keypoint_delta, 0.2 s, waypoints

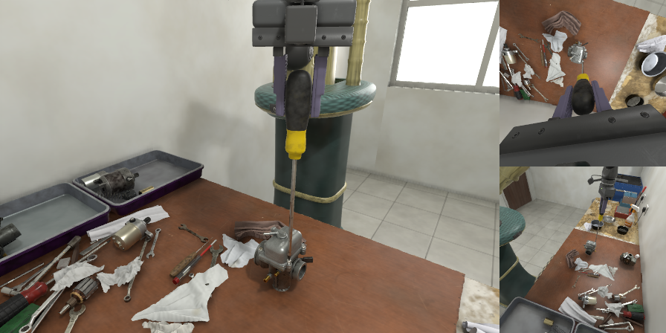R 60 88 384, -2 100 1, 98 2 -21, 33. Camera 437, -1 41 91, 100 3 0

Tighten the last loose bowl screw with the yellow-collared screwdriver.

R499502500511500506488500494
